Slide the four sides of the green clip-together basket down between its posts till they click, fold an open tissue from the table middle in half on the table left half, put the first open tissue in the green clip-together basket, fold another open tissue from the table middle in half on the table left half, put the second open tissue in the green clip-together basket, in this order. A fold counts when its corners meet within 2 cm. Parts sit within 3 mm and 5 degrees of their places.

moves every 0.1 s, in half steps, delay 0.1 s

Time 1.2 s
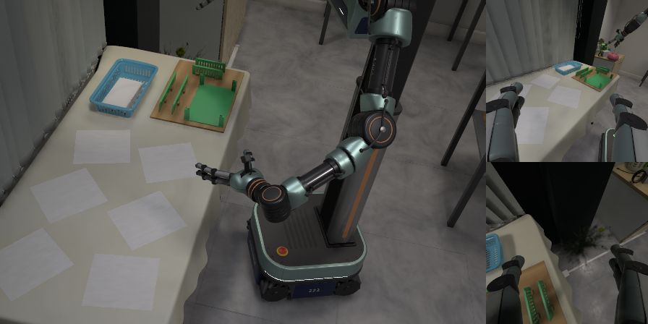C542 R495760762445574539558500582126t500425646i512574647m488574647e568656773 L512755524448524582584499554126t500575645i512426647m488426647e604713523

B526559486
B523553487
B521547488
B517539490
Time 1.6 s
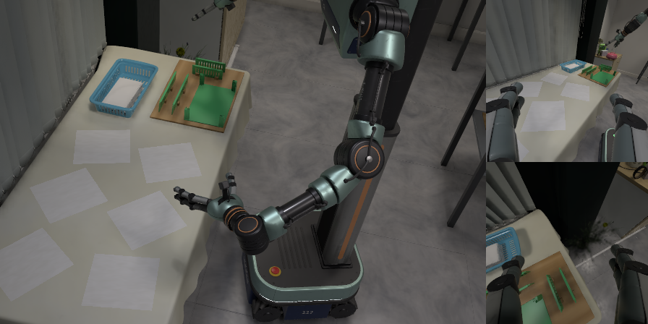C542 R493760740447574541561500579126t500425646i512574647m488574647e567656749 L500755502452523584587499550126t500575645i512426647m488426647e592713497

B514531493
B509522495
B506512497
hold
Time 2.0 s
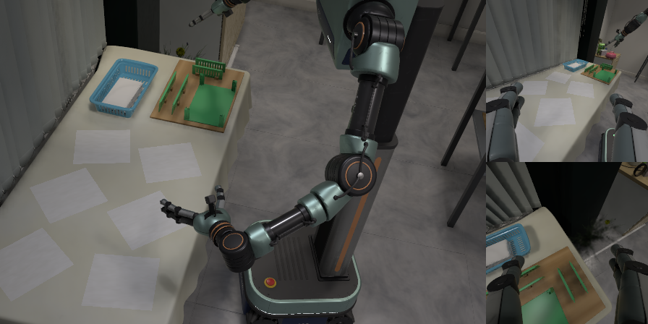C542 R491760730448574542563500578126t500425646i512574647m488574647e566657735 L494755492453523585588499548126t500575645i512426647m488426647e585713483

hold
hold
hold
hold
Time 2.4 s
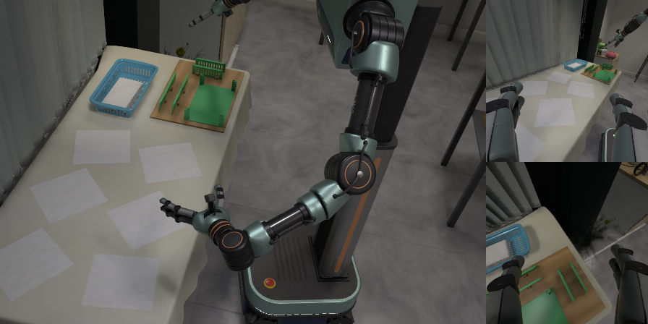C542 R491760731447574542563500578126t500425646i512574647m488574647e565656734 L494755493453524585588499548126t500575645i512426647m488426647e584713482

hold
hold
R503498504498504502500
R502496510497508505500
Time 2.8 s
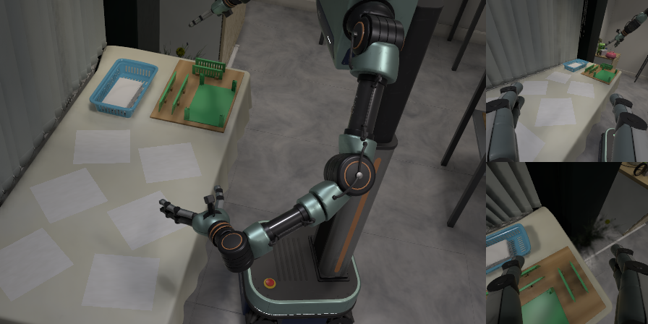C542 R491760730448574542563500578126t500425646i512574647m488574647e565656734 L494755492453523585588499548126t500575645i512426647m488426647e584713482

R501494514493514507500
R501492516490522512500
R502492520487528515500
R501492524485534519500e517514503
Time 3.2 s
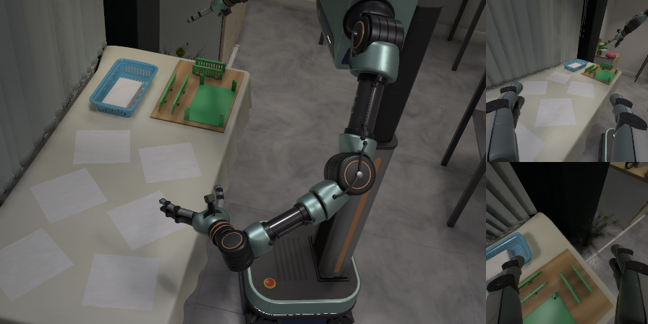C542 R491759733448573544570507571126t500425646i512574647m488574647e568658735 L494755492453523585588499548126t500575645i512426647m488426647e584713482

R502492530482540522500e521518502
R502494532478546525500e525524503
R504496532475552529500e531530502
R506498531473556532500e533536500
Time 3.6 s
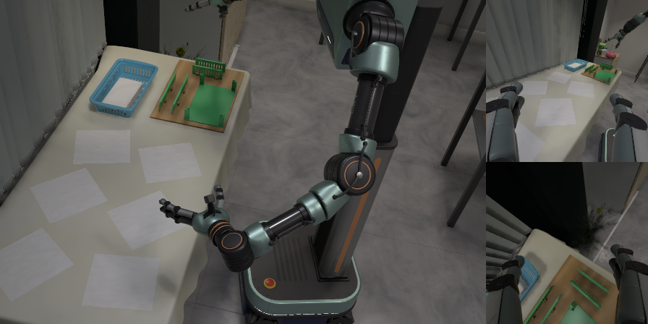C542 R491758739451572550586530541126t500425646i512574647m488574647e572662736 L494755492453523585588499548126t500575645i512426647m488426647e584713482

R508500531470560534500e532540498
R510504529466564537500e532544496
R513510524464568537500
R512514520464570537500
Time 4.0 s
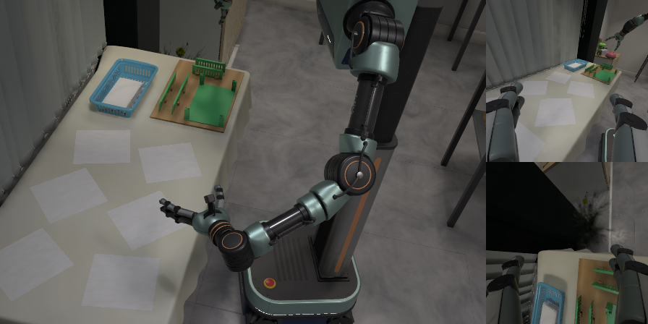C542 R492759746457572554582556491126t500425646i512574647m488574647e578670735 L494755492453523585588499548126t500575645i512426647m488426647e584713482

R513520514463572540500
R512524508461576542500
R508528500459578540500
R504532491458578538500
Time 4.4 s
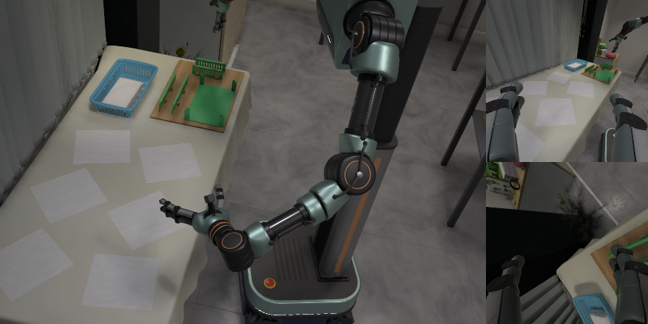C542 R494764748465576555543565437126t500425646i512574647m488574647e584682732 L494755492453523585588499548126t500575645i512426647m488426647e584713482

R503536481458580538500
R499538472460578536500
R494540460459578532500
R490540449457578531500
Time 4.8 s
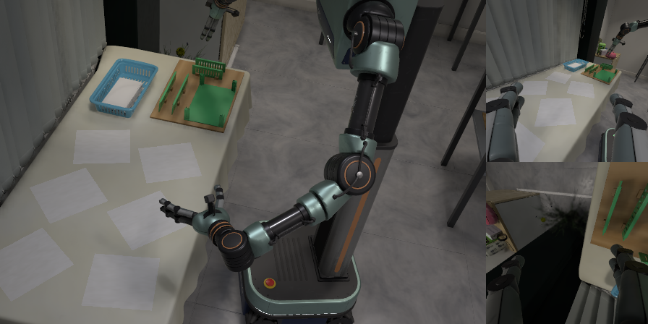C542 R494773744474584548482544412126t500425646i512574647m488574647e585697726 L494755492453524585588499548126t500575645i512426647m488426647e584713482

R484540440459576528500
R481536434459572522500
R478534427459568520500
R474530419460566516500
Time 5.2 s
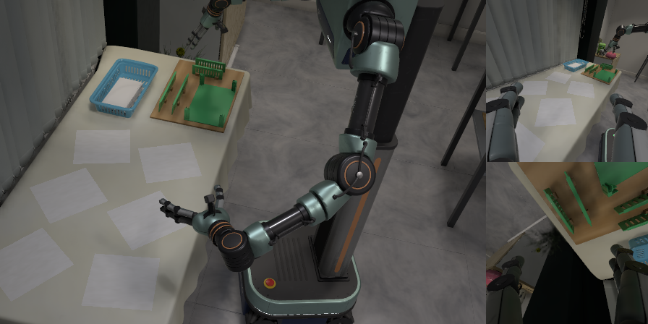C542 R490782730480592533430510429126t500425646i512574647m488574647e581710716 L494755492453524585588499548126t500575645i512426647m488426647e584713482

R472524418461562511500
R469518414463558509500
R469514414465554507500
R470510416468550504500
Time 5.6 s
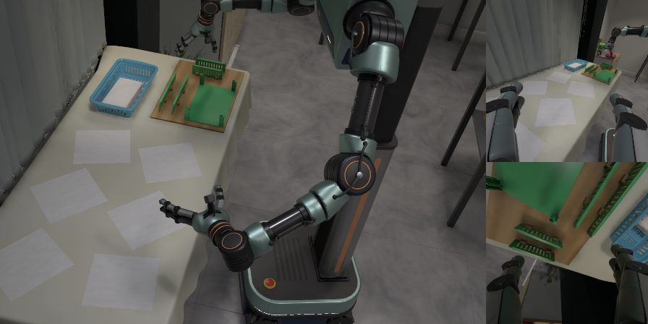C542 R485787714483597517408490462126t500425646i512574647m488574647e574719705 L494755492453523585588499548126t500575645i512426647m488426647e584713482

R473504422472544501500
R474500426474538501500
R477498431476532501500
R479496441480528500500
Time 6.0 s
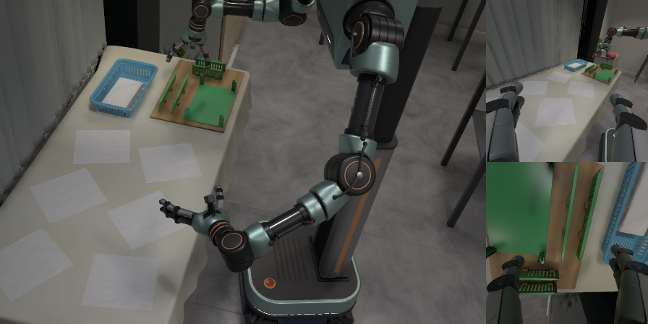C542 R477788695484599499401484501126t500425646i512574647m488574647e567724696 L494755492453523585588499548126t500575645i512426647m488426647e584713482

R484496450483522497500
R489494461487516496500
R490496471489512498500
R495496483494508499500
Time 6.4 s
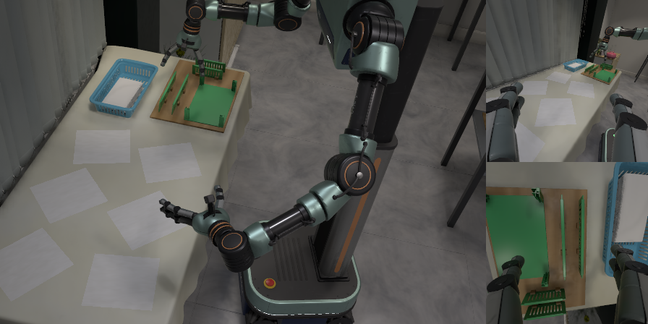C542 R474787684485598491402487518126t500425646i512574647m488574647e562726690 L494755492453523585588499548126t500575645i512426647m488426647e584713482

R499498492
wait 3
R502498502
hold
R505496503
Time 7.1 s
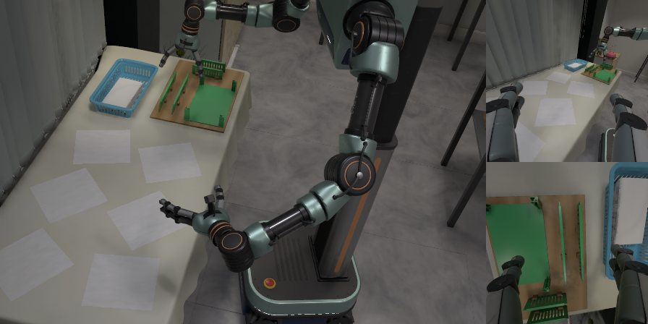C542 R473787682485598489403488520126t500425646i512574647m488574647e561726688 L494755492453523585588499548126t500575645i512426647m488426647e584713482

hold
hold
R502500502t500501500i500499500m500499500
R502506502t500509500i500491500m500491500
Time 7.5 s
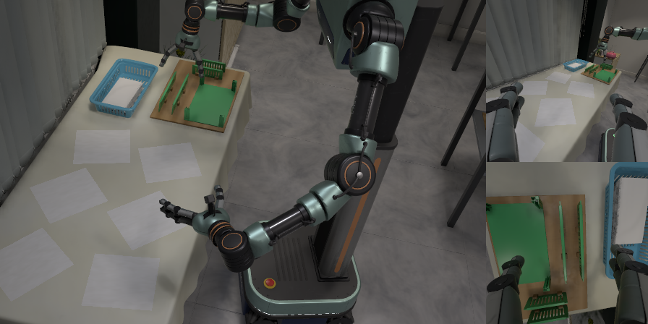C542 R473787683485598489403488520126t500425646i512574647m488574647e562726689 L494755492453523585588499548126t500575645i512426647m488426647e584713482

R502516502t500512500i500488500m500488500
R502530502t500511500i500489500m500489500
R502540500498500502500t500508499i500490499m500490499
R502546500t500506500i500489500m500489500
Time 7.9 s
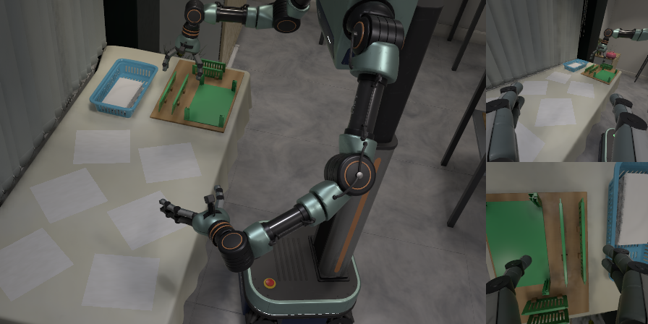C542 R474792683486598489403488520106t500438646i512561647m488561647e561726688 L494755492453523585588499548126t500575645i512426647m488426647e584713482

R502546502t500506500i500489500m500489500
R502536502t500506500i500488500m500488500
R502522500t500507500i500489500m500489500
Rt500508500i500489500m500489500
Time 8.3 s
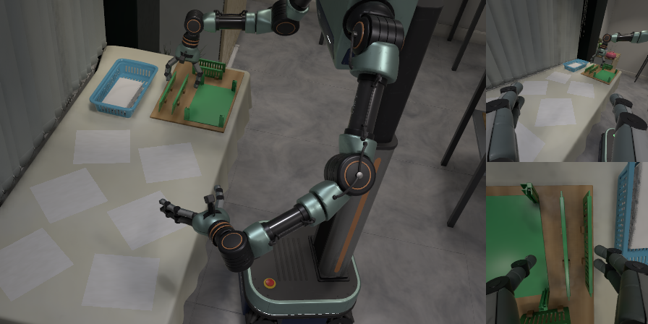C542 R474801683485598488403487520085t500445646i512547647m488547647e561727685 L494755492453523585588499548126t500575645i512426647m488426647e584713482

Rt500508500i500488500m500488500
R502498502t500509500i500488500m500488500
Rt500509500i500488500m500488500
Rt500509500i500488500m500488500
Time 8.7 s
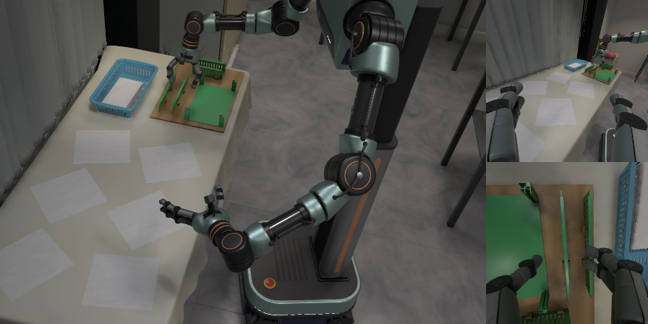C542 R473801683485598489403487520062t500455646i512533647m488533647e560728684 L494755492453523585588499548126t500575645i512426647m488426647e584713482

Rt500511500i500487500m500487500
Rt500512500i500494500m500493500
Rt500512500i500494500m500494500
Rt500513500i500496500m500496500
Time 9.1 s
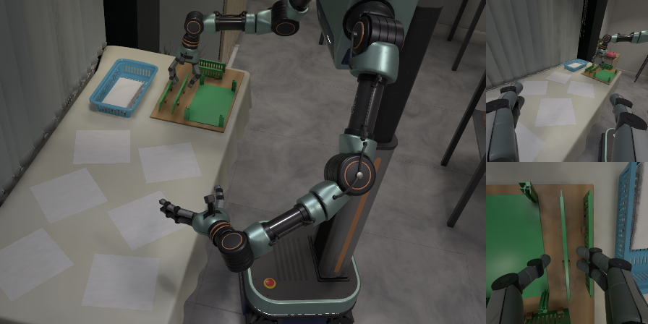C542 R473801683485598489403487520037t500468646i512522647m488521647e560728684 L494755492453523585588499548126t500575645i512426647m488426647e584713482

Rt500504499i500496499m500496499
Rt500515495i500487496m500487496
R502500502t500503499i500499499m500499499
R500502502t500512496i500492497m500493497
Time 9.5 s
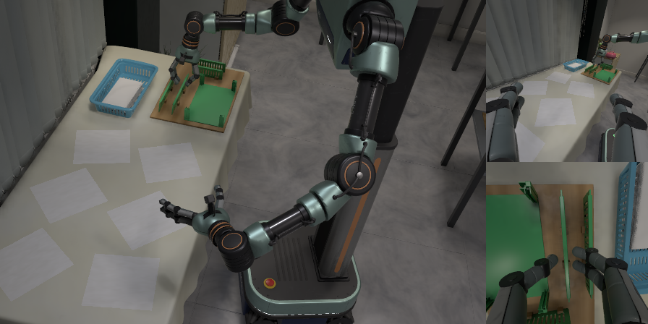C542 R473801683485598489403487520015t500481644i512513645m488513645e560728684 L494755492453523585588499548126t500575645i512426647m488426647e584713482

R500506502t500498502i500505502m500506502
R500510500t500502500i500499500m500499500
R500516500t500496503i500506502m500506502
R500518500
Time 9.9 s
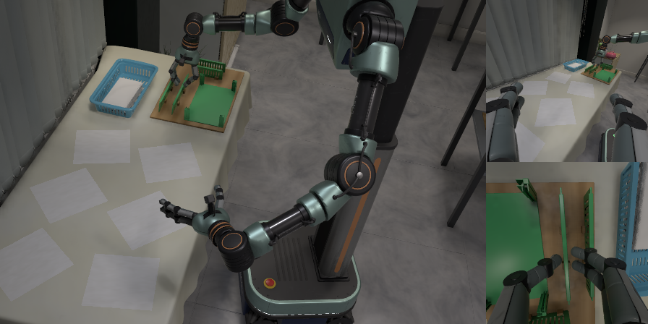C542 R473803683485598489403487520014t500483644i512514645m488514645e560728684 L494755492453523585588499548126t500575645i512426647m488426647e584713482

R500520500
R500520500
R502522500
R502526502
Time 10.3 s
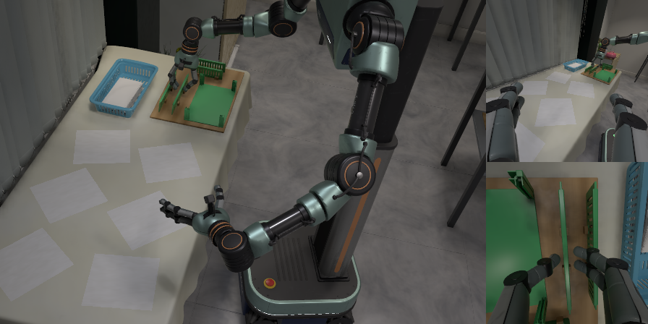C542 R473808683485598488403487520020t500481646i512518646m488518646e558728682 L494755492453523585588499548126t500575645i512426647m488426647e584713482

R502524502t500506500i500495500m500496500
R500516502
R500508500t500506500m500495500
Rt500506500i500495500m500495500
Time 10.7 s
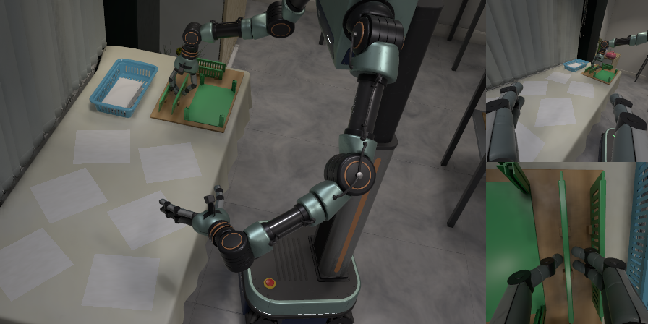C542 R473813683485598488403487520012t500486646i512514646m488515646e556727681 L494755492453523585588499548126t500575645i512426647m488426647e584713482

Rt500506500i500495500m500495500
Rt500506500i500495500m500495500
Rt500505500i500495500m500495500
Rt500501500i500499500m500495500
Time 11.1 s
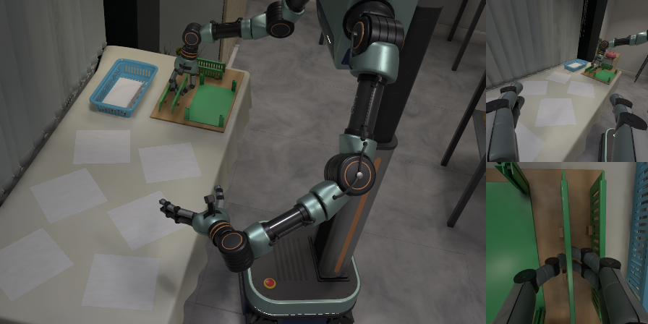C542 R473813683485598489403487520001t500492646i512510647m488510647e556727680 L494755492453523585588499548126t500575645i512426647m488426647e584713482

R502496502t500507497i500495498m500495498
R502492502t500521488i500484493m500486493
R502476502t500532477i500475486m500477486
R502456502t500534474i500473483m500474484
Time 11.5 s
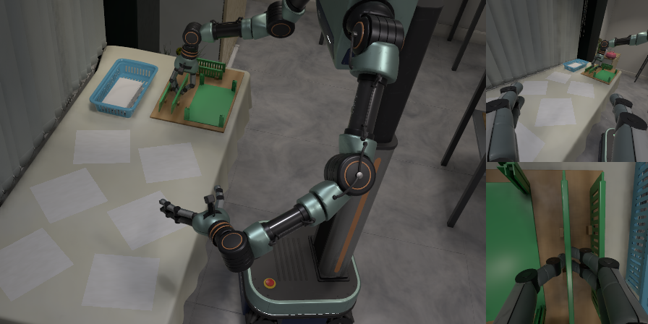C542 R473812683485598489403487520000t500494645i512508647m488508646e556727681 L494755492453523585588499548126t500575645i512426647m488426647e584713482

R506438501t500533476i500472484
R514426499m500473485
R532432496i500473484
R555448491
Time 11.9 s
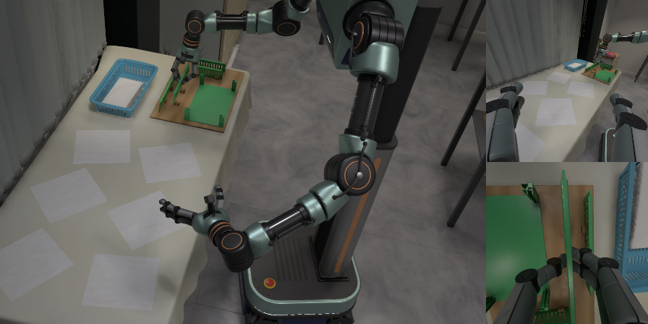C542 R475799682484598489403487520000t500495644i512508646m488508646e561728685 L494755492453523585588499548126t500575645i512426647m488426647e584713482

R581468485
R598486481
R610498479
R614502478
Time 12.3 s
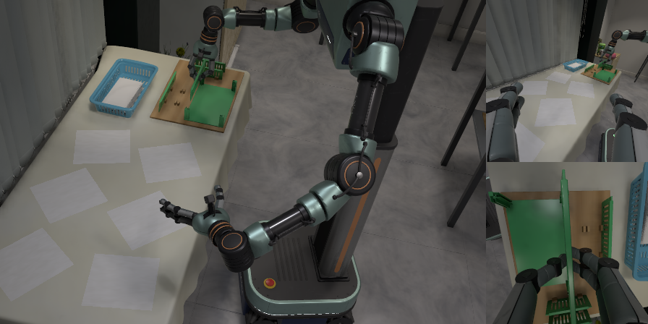C542 R489793680484598489403487520000t500495644i512508646m488508646e578728692 L494755492453523585588499548126t500575645i512426647m488426647e584713482

R608504479
R604506480
R590510483
R571516487
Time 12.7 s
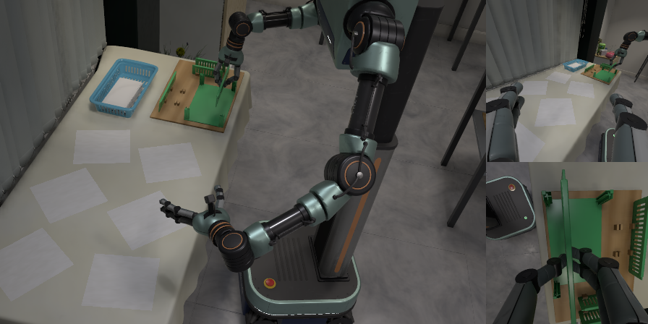C542 R515794674484598489403487520000t500495644i512508646m488508646e598723698 L494755492453523585588499548126t500575645i512426647m488426647e584713482

R549518493
R528514497
R512508500
R504504501
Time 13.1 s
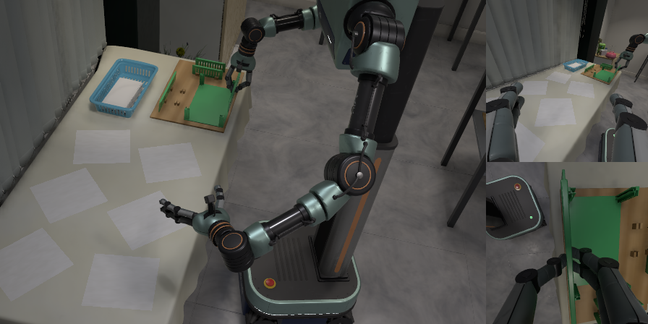C542 R524798673485598489403487520000t500495644i512508646m488508646e608721698 L494755492453523585588499548126t500575645i512426647m488426647e584713482

Rt500531478i500472484m500473484
hold
R502498500
R498498500
R492500501500502498500
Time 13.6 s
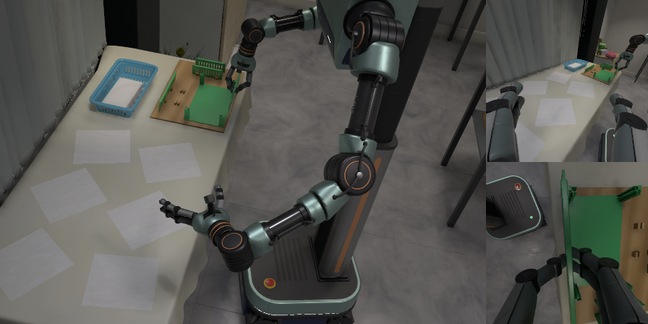C542 R524798673485598489403487520000t500495644i512508646m488508646e608721698 L494755492453523585588499548126t500575645i512426647m488426647e584713482

R486502503
R482502503500502498500
R484504503500500498500
R493504503500500498500
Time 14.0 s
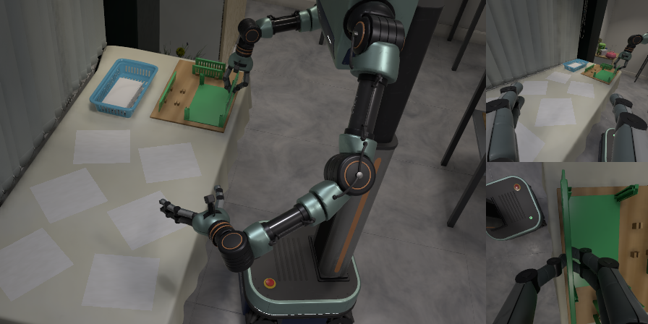C542 R522798673486598489403488521000t500495644i512508646m488508646e605722696 L494755492453523585588499548126t500575645i512426647m488426647e584713482

R498506502
R500512502
R502516500
R502516500
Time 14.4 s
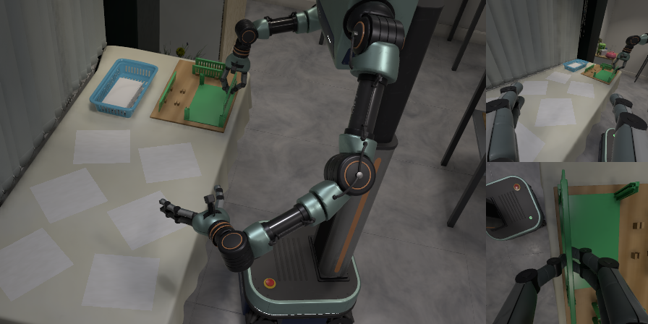C542 R520800673487598488403490521000t500495644i512508646m488508646e603724695 L494755492453523585588499548126t500575645i512426647m488426647e584713482

R502522502
R502534502
R500544502
R500544500
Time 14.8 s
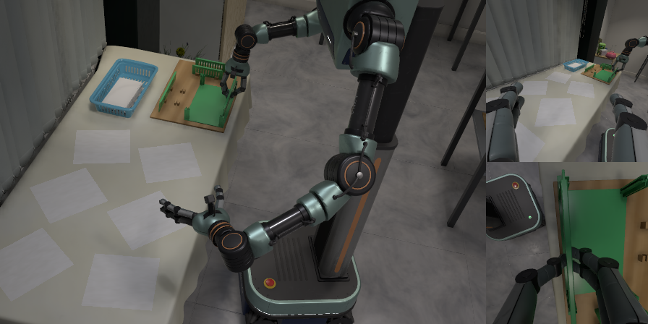C542 R520806673487598488403490521000t500495644i512508646m488508646e603726692 L494755492453523585588499548126t500575645i512426647m488426647e584713482

R502540500
R502534500
R504530501t500532476i500473484m500474485
R502530502
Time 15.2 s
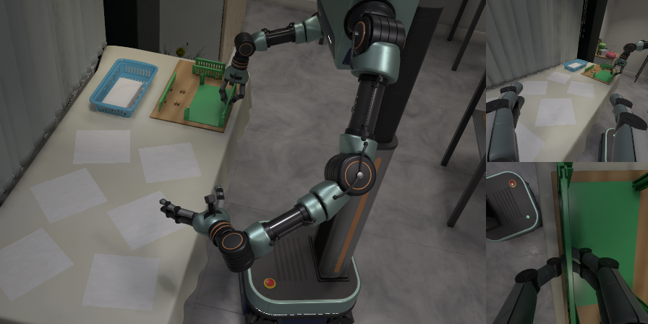C542 R520813673486598489403489521000t500495644i512507646m488507646e602728688 L494755492453523585588499548126t500575645i512426647m488426647e584713483

R502524502
R500510502
R500500502
R500492502
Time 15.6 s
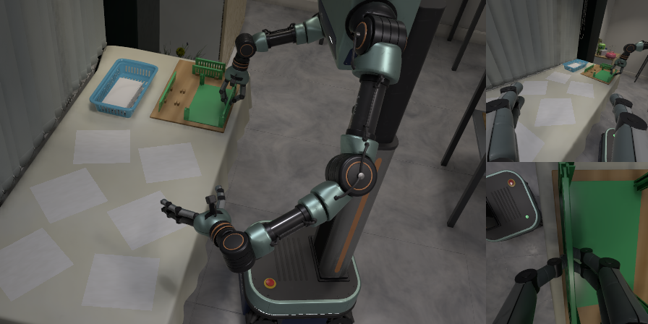C542 R520813673486598489403488521000t500497643i512508646m488509646e602728688 L494755492453523585588499548126t500575645i512426647m488426647e584713483

R500490502
hold
hold
hold
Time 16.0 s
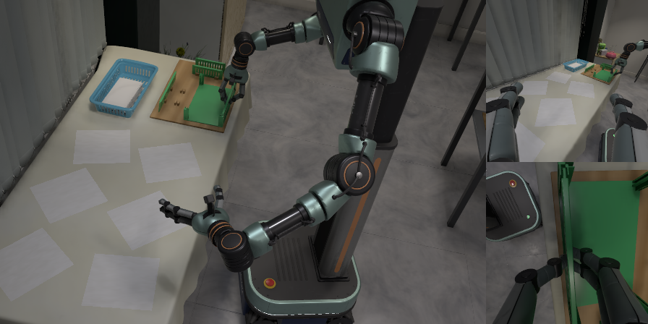C542 R520812673487598488403489522000t500497643i512509646m488509646e602728688 L494755492453523585588499548126t500575645i512426647m488426647e584713482

hold
hold
R502500502
R502504502t500524485i500478489m500479489
Rt500509496i500492497m500492497
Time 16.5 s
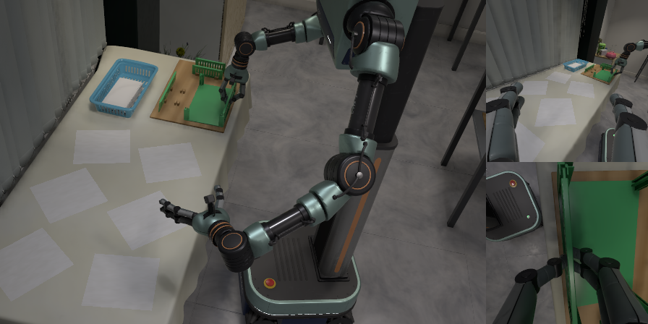C542 R520812673487598488403489522000t500496643i512509646m488509646e602728688 L494755492453523585588499548126t500575645i512426647m488426647e584713482

Rt500499500i500501500m500501500
R500498500t500498500i500502500m500502500
Rt500497499i500503499m500503499
Rt500497499i500504499m500504499
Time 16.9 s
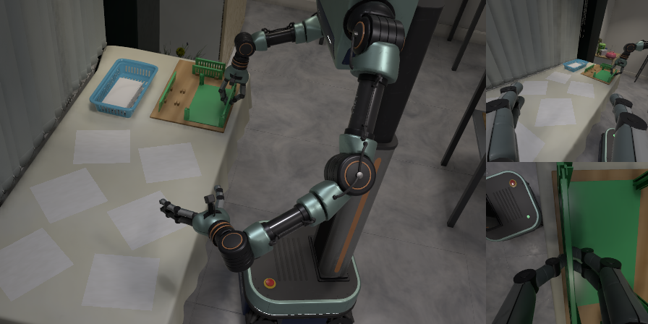C542 R520812673487598488403489522001t500493644i512511647m488511647e602728688 L494755492453523585588499548126t500575645i512426647m488426647e584713482

Rt500489500i500508500m500507500
Rt500489502i500506501
hold
hold
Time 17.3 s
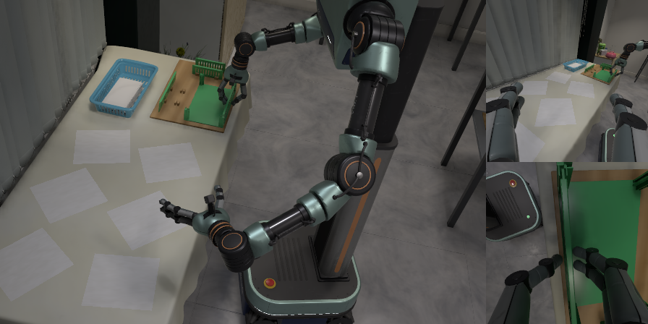C542 R520812673487598488403489522017t500483645i512517647m488517646e602728688 L494755492453523585588499548126t500575645i512426647m488426647e584713482

R502498502
R502492502
R500482502
R496468503
R491460504
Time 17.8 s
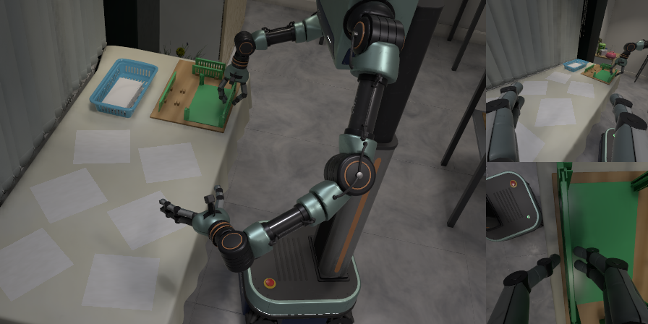C542 R520811673487598488403489521020t500481645i512518647m488518646e602727689 L494755492453523585588499548126t500575645i512426647m488426647e584713482

R471460508
R449466512
R425480514
R408494520
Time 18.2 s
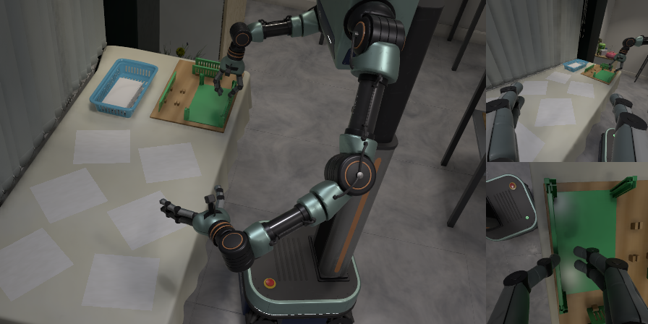C542 R514803674487598488403489522020t500481645i512518647m488518646e598727692 L494755492453523585588499548126t500575645i512426647m488426647e584713482

R402500521500500502500
R400500519
R398500519
R400500521500498502500
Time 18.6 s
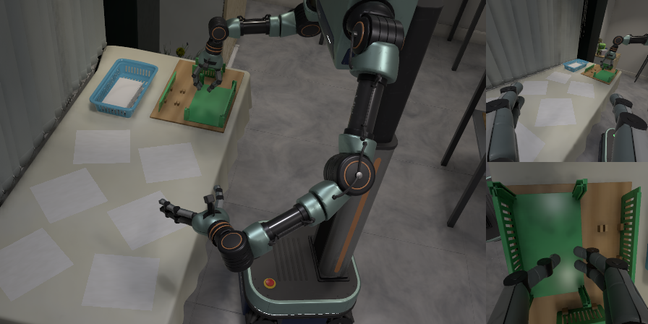C542 R495802678486598488403489522020t500481645i512518647m488518646e579730688 L494755492453523585588499548126t500575645i512426647m488426647e584713482

R402502521
R406504520
R418504518501500504500
R439504514
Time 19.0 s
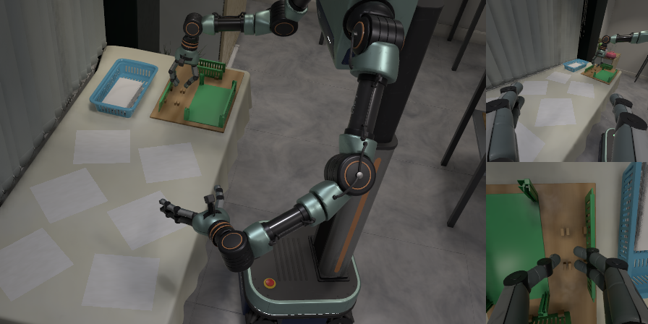C542 R471803683486598488403489520020t500481645i512518647m488518646e556727683 L494755492453523585588499548126t500575645i512426647m488426647e584713482

R463504509
R483504505
hold
hold
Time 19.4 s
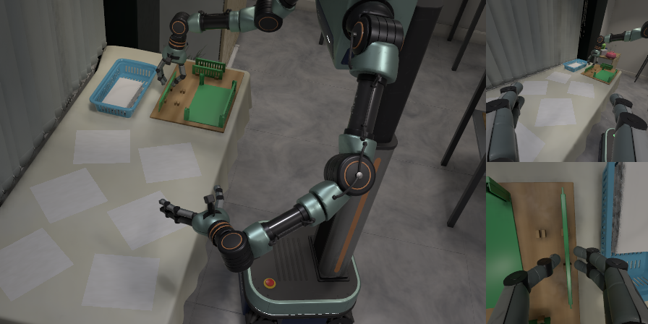C542 R461805685485598488403487521020t500481645i512518647m488518646e545722680 L494755492453523585588499548126t500575645i512426647m488426647e585713482

hold
hold
R500506500
R500514502
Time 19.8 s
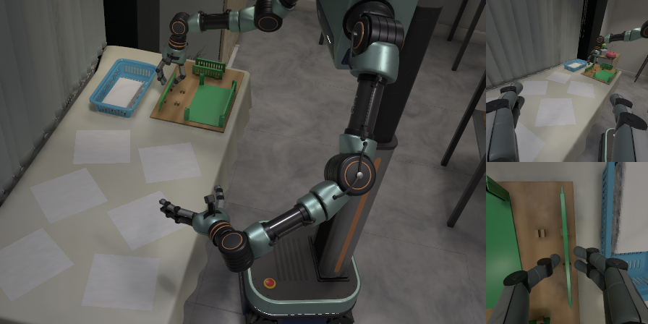C542 R461805685484598488403487521020t500481645i512518647m488518646e545722680 L494755492453523585588499548126t500575645i512426647m488426647e585713482

R500526502
R502532500t500504500i500495500m500496500
R502528500t500505500m500495500
R502516502t500505500i500494500
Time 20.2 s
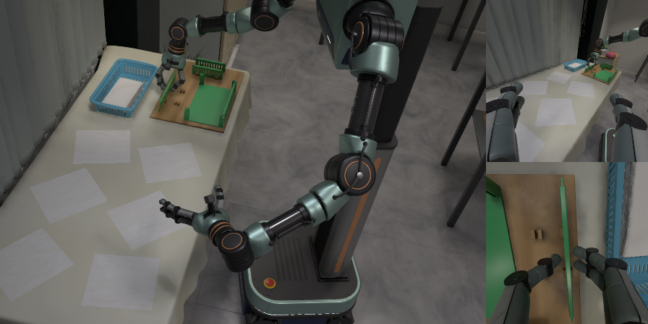C542 R461811685485598488403487521016t500483645i512516647m488517646e542721678 L494755492453523585588499548126t500575645i512426647m488426647e584713482

R502506502t500505500i500494500m500495500
Rt500505500i500494500m500495500
Rt500505500i500494500m500495500
Rt500505500i500494500m500495500
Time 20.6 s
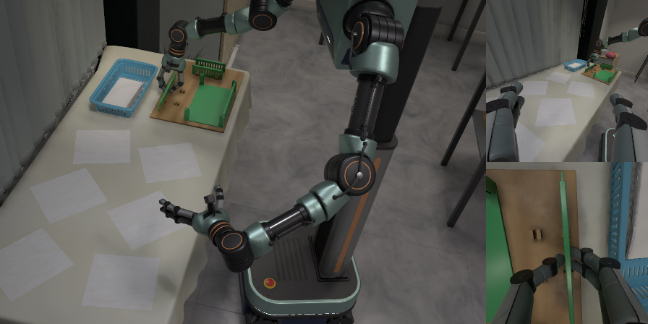C542 R461813685484598488403487521004t500489645i512509647m488511647e540720678 L494755492453523585588499548126t500575645i512426647m488426647e585713482

Rt500505500m500495500
Rt500499500i500499499m500495500
R502494502t500513493i500488494m500490495
R502488502t500526483i500478487m500481489
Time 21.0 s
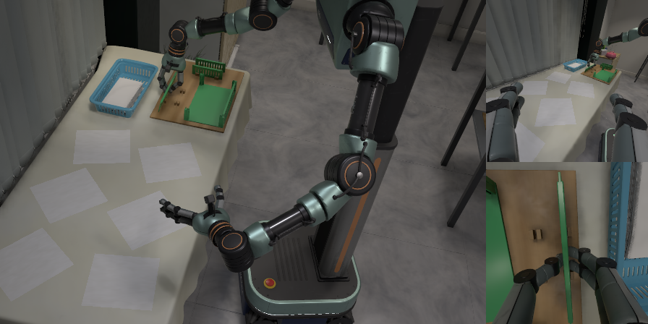C542 R461813685484598488403487521000t500490646i512507647m488507647e540720678 L494755492453523585588499548126t500575645i512426647m488426647e584713482

R500472502t500535475i500471483m500474484
R502456502i500472483m500475485
R506438501t500532477
R514430497
